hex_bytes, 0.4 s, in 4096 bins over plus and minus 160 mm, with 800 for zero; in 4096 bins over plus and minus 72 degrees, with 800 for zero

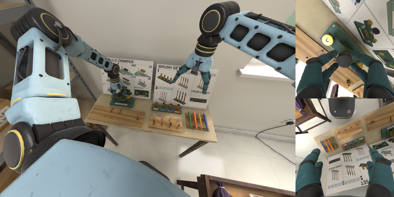R 183 293 319, 0 100 0, -86 0 51, 112, tips 19 -66 131, 19 66 131, -19 66 131, -19 -66 131. L -207 555 485, 0 100 0, 82 0 57, 32, tips 19 24 131, 19 -24 132, -19 -24 131, -19 24 131. Base. Camera 662, 0 78 62, 100 0 0

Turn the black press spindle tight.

8008008008008008000008008008008008008008008008008008008008067FD8048017FF878D247FF7AB80080084B8008008468008007A9801800800800
